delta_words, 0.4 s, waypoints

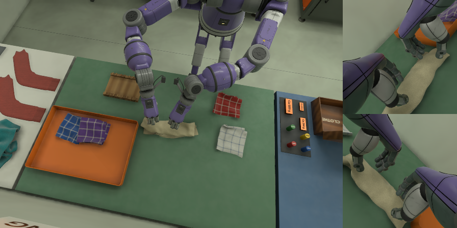R -67 888 351, 0 100 0, 17 0 -98, 30, tips 15 24 124, 21 69 125, 4 70 125, -12 70 122. L 37 886 331, 0 100 -1, 53 1 85, 31, tips 14 -24 125, 21 -70 125, 4 -70 125, -12 -71 122. Base. Camera 971, 2 93 38, 100 -2 0

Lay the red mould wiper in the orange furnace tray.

R right 156 up 21 away 46 tipaway 0 open 8t500496500i500504500m500503500r500503500 L right 155 up 20 away 46 tipaway 0 open 7t500503500i500496500m500497500r500497500 B500500500
